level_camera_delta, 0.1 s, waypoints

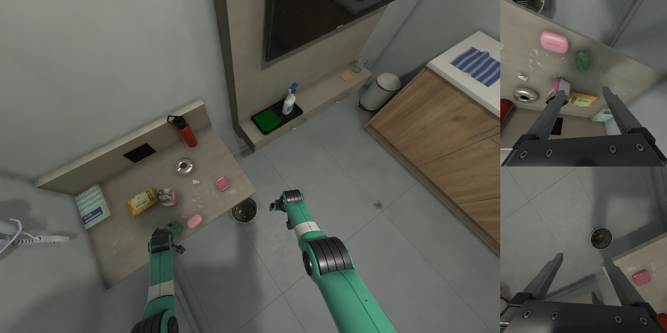R 142 847 115, 0 100 0, -100 0 2, 80. L -384 860 21, -37 91 20, -48 0 -88, 74. Base. Camera 1829, 0 93 36, 100 0 0

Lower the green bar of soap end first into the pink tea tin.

R500510500 L500510500500501500500 B500500500
